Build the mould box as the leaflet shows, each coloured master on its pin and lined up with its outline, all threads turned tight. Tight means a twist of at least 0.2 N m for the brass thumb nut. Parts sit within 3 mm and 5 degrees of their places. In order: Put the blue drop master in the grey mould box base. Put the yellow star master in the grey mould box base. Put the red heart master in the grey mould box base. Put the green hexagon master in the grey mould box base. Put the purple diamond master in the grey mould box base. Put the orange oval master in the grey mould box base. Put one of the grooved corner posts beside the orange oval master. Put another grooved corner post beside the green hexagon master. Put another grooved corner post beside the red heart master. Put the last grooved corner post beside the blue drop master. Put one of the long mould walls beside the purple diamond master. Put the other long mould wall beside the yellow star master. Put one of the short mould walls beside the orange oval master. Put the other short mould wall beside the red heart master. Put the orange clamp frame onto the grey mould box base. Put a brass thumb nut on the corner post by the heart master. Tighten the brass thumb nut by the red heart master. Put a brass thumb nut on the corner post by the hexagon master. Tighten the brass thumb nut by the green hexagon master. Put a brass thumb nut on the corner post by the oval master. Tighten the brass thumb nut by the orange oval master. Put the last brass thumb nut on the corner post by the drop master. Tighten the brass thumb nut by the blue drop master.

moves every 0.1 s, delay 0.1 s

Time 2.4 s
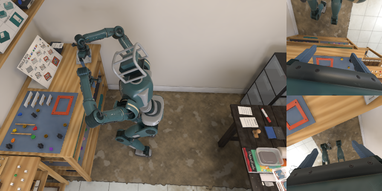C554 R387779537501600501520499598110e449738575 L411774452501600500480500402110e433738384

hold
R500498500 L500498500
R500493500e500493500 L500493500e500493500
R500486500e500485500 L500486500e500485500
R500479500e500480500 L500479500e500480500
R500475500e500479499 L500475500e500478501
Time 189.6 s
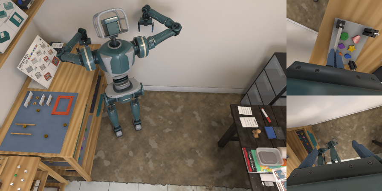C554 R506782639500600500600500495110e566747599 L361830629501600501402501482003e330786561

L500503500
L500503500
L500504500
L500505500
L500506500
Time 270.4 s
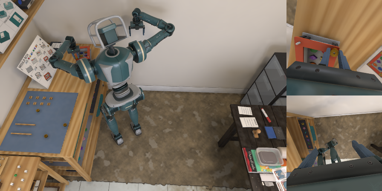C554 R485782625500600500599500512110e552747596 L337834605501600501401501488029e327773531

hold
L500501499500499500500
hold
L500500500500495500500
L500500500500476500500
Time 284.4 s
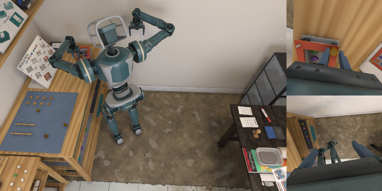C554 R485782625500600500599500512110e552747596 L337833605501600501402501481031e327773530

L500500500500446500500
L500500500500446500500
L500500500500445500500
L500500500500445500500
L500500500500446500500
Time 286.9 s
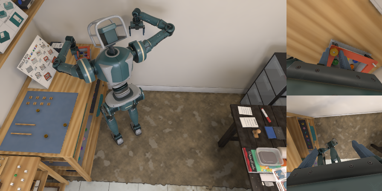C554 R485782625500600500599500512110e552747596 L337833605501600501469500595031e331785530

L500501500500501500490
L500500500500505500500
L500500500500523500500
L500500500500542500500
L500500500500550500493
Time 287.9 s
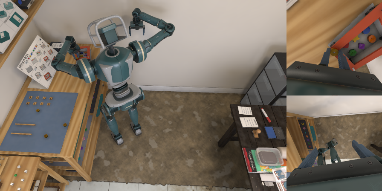C554 R485782625500600500599500512110e552747596 L337833605500600500579499561025e329781530

L499500500500552500500
L499500500500551500500
L499499500500551500500
L499499500500551500500
L499499500500551500500
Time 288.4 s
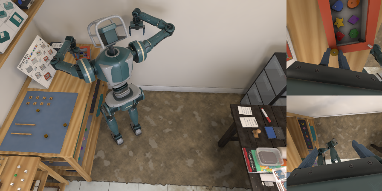C554 R485782625500600500599500512110e552747596 L337833605501600500595500468025e328779530

L499499500500552500500
L499499500500552500500
L499499500500549500500
L499499500500538500500
L500499501500526500500
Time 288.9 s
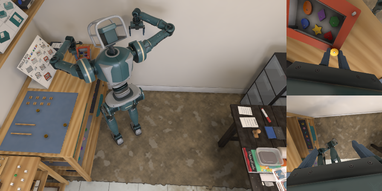C554 R485782625500600500599500512110e552747596 L337833605501600500531500405024e328776530

L500500500500497500500
hold
hold
hold
hold
L501500500500506500500
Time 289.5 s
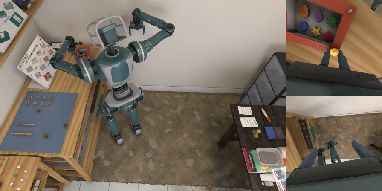C554 R485782625500600500599500512110e552747596 L337833605501600500528500404024e328776530

L501500500500511500500
L500500500500510500500
hold
hold
L500500500500501500510
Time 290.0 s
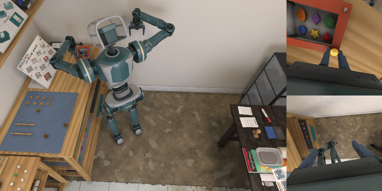C554 R485782625500600500599500512110e552747596 L337833605501600500518500402025e328776530

L500500500500501500509
hold
hold
L500498500
L500491499500499500500
L499483495500497500508
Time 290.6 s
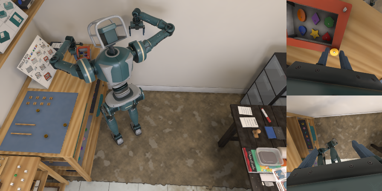C554 R485782625500600500599500512110e552747596 L337833605501600500517500401034e328776530

L496482481500490500500
L492485465500482500500
L488491450500473500500
L486496441500466499500
L486498438500462499500
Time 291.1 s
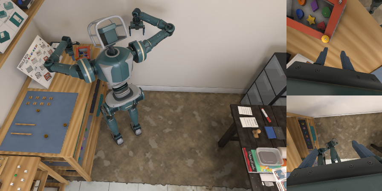C554 R485782625500600500599500512110e552747596 L334825590500600501543501410042e321773516

L486499438499459500500
L485500438499457500500
L485500438500457499500
L486500438500458499500
L486500438499460500500
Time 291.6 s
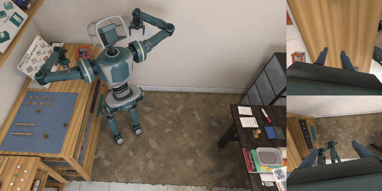C554 R485782625500600500599500512110e552747596 L326824556500600501594500466042e316769481

L486500439499464500500
L486499443499469500500
L489499454499477500500
L493500468499486500500
L496501484500493500500
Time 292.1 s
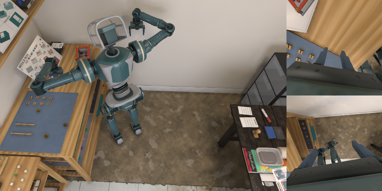C554 R485782625500600500599500512110e552747596 L319824525500600500596500528042e326757451

L499500495500498500500
hold
hold
B499500501
B491500505
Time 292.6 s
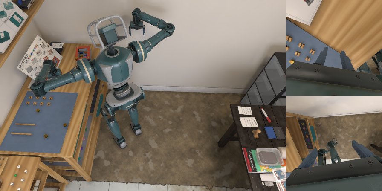C554 R485782625500600500599500512110e552747596 L319824521500600500594500534042e329755448

B478499514
B463498524
B451497531
L500500499 B445496535
B446496535
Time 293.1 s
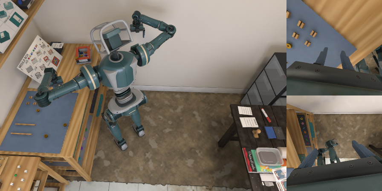C554 R486782613500600500598500520110e554747591 L328824495500600500591500541042e341755428

B451497532
B461498525
B475498516
B491499507
hold
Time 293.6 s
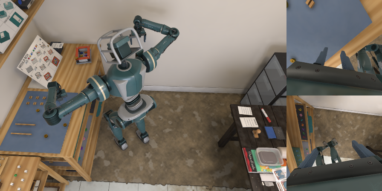C554 R489782598500600501596500530110e559747582 L343824466500600501587500550042e364755397

hold
hold
L501499499
hold
hold
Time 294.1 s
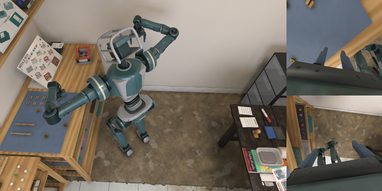C554 R488782599500600500596500529110e558747582 L342824467500600500587500550042e364755397

hold
L502501483500491500500
L503502465500479500500
L504502450500467500500
L506502443500458500500
L507502444500456500500e545478476
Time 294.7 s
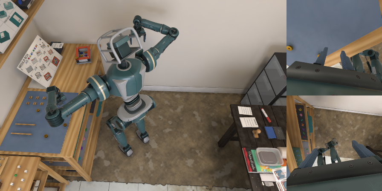C554 R488782599500600500596500529110e558747582 L343825453500600500568500573042e374748389

L507503450500460500500e539485483
L505511465500470500500
L504518480500479500500
L502519491499488500500
L501517497499494500500
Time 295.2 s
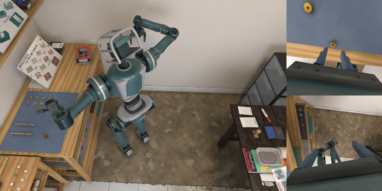C554 R488782599500600500596500529110e558747582 L346830431500600501509499600042e391740382

L500512500
L500507500
L500503500
hold
hold
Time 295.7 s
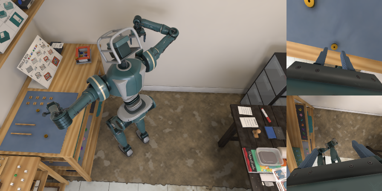C554 R488782599500600500596500529110e558747582 L347835430500600500503500600042e388741383

hold
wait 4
L500511500
L501522500500499500500
L501524500
L501521500
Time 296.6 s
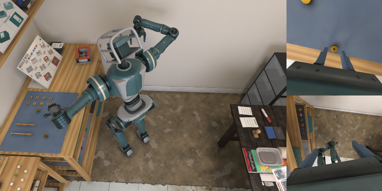C554 R488782599500600500596500529110e558747582 L347842430500600500503500600042e386742384

L501515500
L500509500e497505500
hold
hold
hold
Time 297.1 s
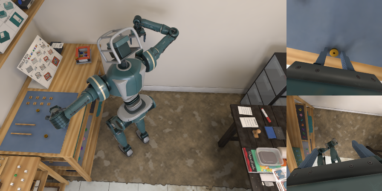C554 R488782599500600500596500529110e558747582 L347847431500600500502500600042e382745385

L500500500500500500460
L500500500500500500460
L500500500500500500463
hold
hold
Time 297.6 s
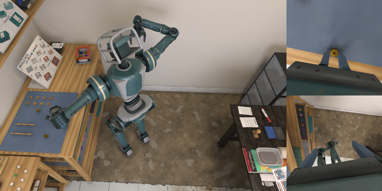C554 R488782599500600500596500529110e558747582 L347847430500600500502500600025e382745385

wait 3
L500487500
L500471501500499500500
L498456507500498500500
L496449515500497500500
L494462528500497500500e495504502
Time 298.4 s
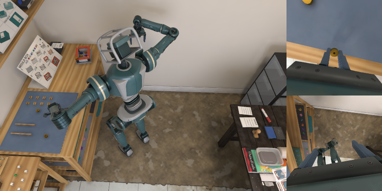C554 R488782599500600500596500529110e558747582 L347836432500600500501500600025e387741383

L493480542501497499500e476515508
L497493557501496499500e460522518
L503498566500495500500
L509499569500495500500
L511499569500495500500
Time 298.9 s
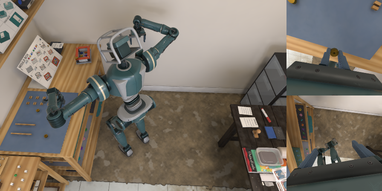C554 R488782599500600500596500529110e558747582 L345825457500600500494500600025e373749390

L512499568500495500500
L512499568501495500500
L513499567501495501500e468528562
L513499563500496501500e475522562
L511498550500497500500e485518551
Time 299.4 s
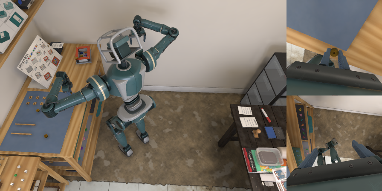C554 R488782599500600500596500529110e558747582 L351824494500600500484500599025e350768419

L508500534e493513536
L504500517e497505517
L501500505501500500500
hold
hold
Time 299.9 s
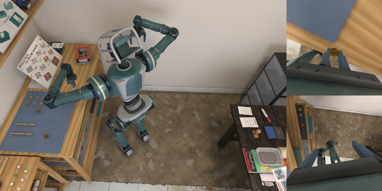C554 R488782599500600500596500529110e558747582 L354823510500600500482500598025e345773436

L500500500 B501500500
B505496500
B512489500
B521481500
B528475499
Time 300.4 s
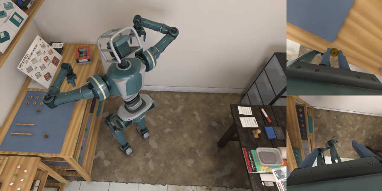C554 R488782602500600501596500529110e558747585 L354824513500600500482500598025e345773439

B532471499
B534469500
B534469500
B531472500
B525478500
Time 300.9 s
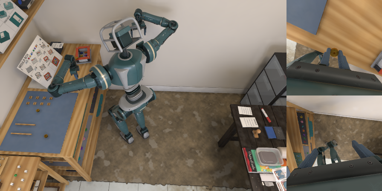C554 R489782626500600500596500529110e559747609 L356824537500600500482500598025e346773463

B517484500
B509492500
hold
hold
hold
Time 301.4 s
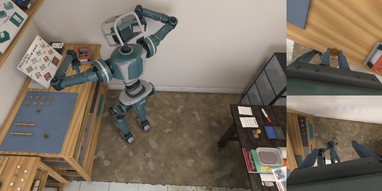C554 R489782637500600500596500529110e560747620 L356824548500600500482500598025e346773474

hold
hold
hold
hold
L502499513500497500500
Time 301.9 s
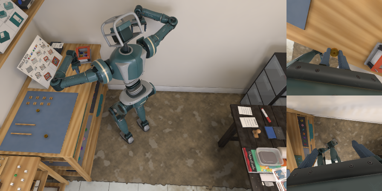C554 R489782637500600500596500529110e560747620 L356824548500600500482500598025e346773474

L504498529500492500500
L506498547500485500500
L509498559500479500500
L510497565500475500500
L510496567501473501500
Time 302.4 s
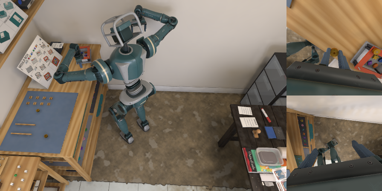C554 R489782637500600500596500529110e560747620 L359823570501600499457501590025e346777494

L510497568501473501500
L510499567501474501500
L509504558501479501500
L506508546501484500500
L503511527501490500500
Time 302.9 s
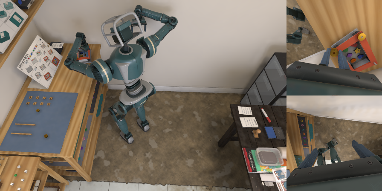C554 R489782637500600500596500529110e560747620 L364823605501600500421501562025e357777529

L501514511
L499512503501499501500
L499508500
hold
hold
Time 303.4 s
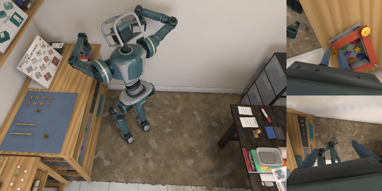C554 R489782637500600500596500529110e560747620 L364829610500600501417500556025e362778535

hold
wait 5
L500501500500500499500
L500503501
L500505501
L500505500
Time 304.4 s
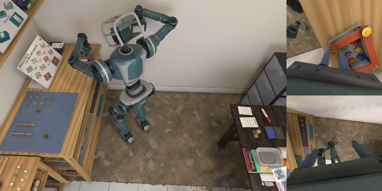C554 R489782637500600500596500529110e560747620 L364829610501600501417500556025e362779535

L500505500
L500505500
L500505500
L500504500
L500504500
